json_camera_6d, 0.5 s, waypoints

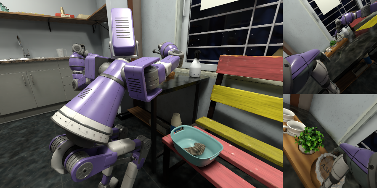R 215 -241 1209, 3 94 35, 42 -33 84, 96, tips 15 -15 122, 21 106 124, 4 103 126, -13 102 122. L -361 -248 1134, 34 83 45, -83 49 -26, 88, tips 15 5 125, 21 -98 126, 4 -98 125, -12 -99 122. Base. Camera 551, -3 -94 -33
{"right": {"position": [0.215, -0.241, 1.209], "rotation": [-0.906, -0.124, 0.406, 0.423, -0.331, 0.843], "gripper": 0.096, "thumb": [0.015, -0.015, 0.122], "index": [0.021, 0.106, 0.124], "middle": [0.004, 0.103, 0.126], "ring": [-0.013, 0.102, 0.122]}, "left": {"position": [-0.361, -0.248, 1.134], "rotation": [0.433, 0.283, -0.856, -0.833, 0.488, -0.260], "gripper": 0.088, "thumb": [0.015, 0.005, 0.125], "index": [0.021, -0.098, 0.126], "middle": [0.004, -0.098, 0.125], "ring": [-0.012, -0.099, 0.122]}, "base": [0.000, 0.000, 0.000]}

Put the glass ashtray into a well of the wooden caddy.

{"right": {"position": [0.215, -0.220, 1.216], "rotation": [-0.905, -0.123, 0.406, 0.424, -0.332, 0.843], "gripper": 0.090, "thumb": [0.014, 0.024, 0.126], "index": [0.019, 0.086, 0.129], "middle": [0.004, 0.092, 0.127], "ring": [-0.012, 0.096, 0.123]}, "left": {"position": [-0.361, -0.248, 1.134], "rotation": [0.433, 0.283, -0.856, -0.833, 0.488, -0.260], "gripper": 0.089, "thumb": [0.015, 0.005, 0.125], "index": [0.021, -0.098, 0.126], "middle": [0.004, -0.099, 0.125], "ring": [-0.012, -0.099, 0.122]}, "base": [0.000, 0.000, 0.000]}
